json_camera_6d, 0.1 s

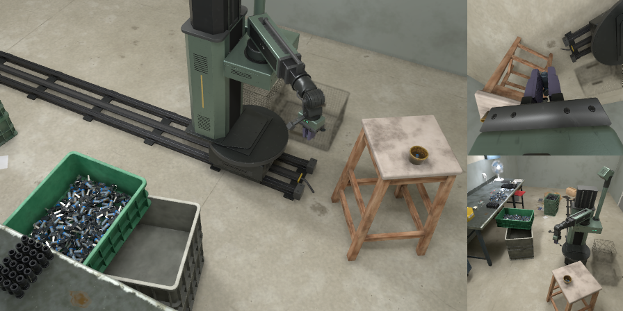R 305 -86 1917, 2 69 72, -67 -53 52, 13. Camera 2090, 1 -66 -75
{"arm": {"position": [0.305, -0.086, 1.917], "rotation": [-0.743, 0.496, -0.450, -0.669, -0.529, 0.522], "gripper": 0.013}}

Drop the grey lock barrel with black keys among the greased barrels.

{"arm": {"position": [0.242, -0.075, 1.908], "rotation": [-0.776, 0.455, -0.437, -0.631, -0.555, 0.543], "gripper": 0.000}}
